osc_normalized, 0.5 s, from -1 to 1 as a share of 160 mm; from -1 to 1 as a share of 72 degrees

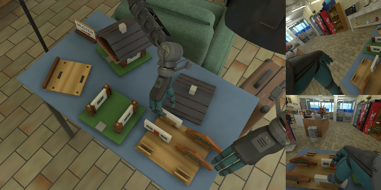R 474 -151 110, 10 49 -87, 98 -20 0, 35, tips 14 22 124, 21 72 125, 4 71 125, -12 72 122. L 577 103 307, 3 -8 -100, -90 44 -6, 96, tips 15 12 123, 21 -106 124, 4 -106 125, -13 -107 122. Base. Camera 878 11 960, -41 -28 -87, -58 82 1

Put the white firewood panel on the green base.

[-0.044, 0.063, -0.055, -0.004, -0.001, 0.125, 0.28, 0.000, 0.000, 0.000, 0.000, 0.000, 0.000, 0.000, 0.000, 0.000, 0.000, 0.000, 0.000, 0.000, 0.000, 0.000, 0.000, 0.000, 0.000, -1.00, 0.000, 0.000, 0.000, 0.000, 0.000, 0.000, 0.000, 0.000, 0.000, 0.000, 0.000, 0.000, 0.000, 0.000, 0.000]
